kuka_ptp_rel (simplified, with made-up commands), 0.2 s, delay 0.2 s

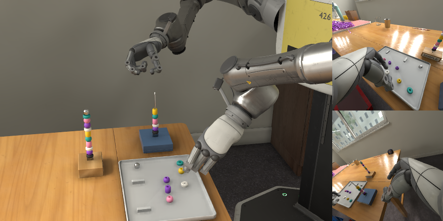R joints -32 89 -1 135 -9 -13 151, 471 -322 140, 33 78 -53, 92 -39 0, 15, tips 16 29 122, 18 73 123, 7 47 80, -11 44 71. L joints 91 48 -96 121 -142 73 -30, 577 61 47, 26 -44 -86, -86 -51 1, 13, tips 16 -31 122, 18 -72 124, 6 -47 80, -11 -44 71. Torso joints 530. Base. Camera 1131 807 617, -50 -76 -42, -84 55 0

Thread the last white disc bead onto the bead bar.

R: PTP_REL {A1 -0.25, A2 0.15, A3 0.36, A4 0.07, A5 0.12, A6 0.00, A7 0.07}
R: GRIP(15.3)
L: PTP_REL {A1 0.50, A2 0.44, A3 -0.79, A4 -0.28, A5 0.65, A6 -0.48, A7 0.06}
L: GRIP(12.4)
SET_torso({t1 -1.2})
